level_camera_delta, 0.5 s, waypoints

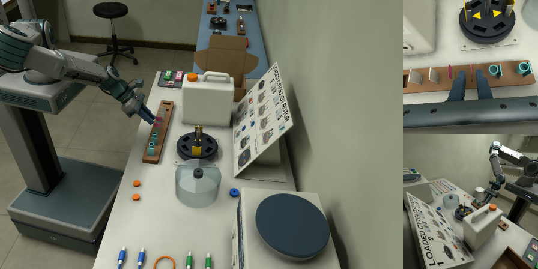R -153 762 973, 66 75 -6, -9 0 -100, 18. Base. Camera 857, 4 65 76, 100 -6 0

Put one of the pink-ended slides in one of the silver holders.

R514515497499500501500 B500500500
